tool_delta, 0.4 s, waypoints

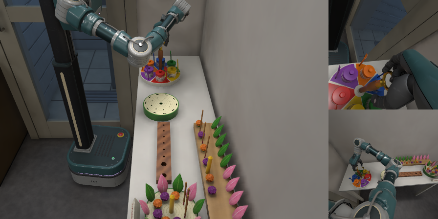R -6 619 1285, 0 100 -1, -77 1 64, 33, tips 15 14 124, 15 80 125, 6 44 74, -10 40 66, -21 39 59. Base. Camera 841, 1 64 77, 100 -2 0

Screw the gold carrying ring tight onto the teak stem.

R473507500499500479501t500500500i500500499m500500500r500500500l500500500 B500500500
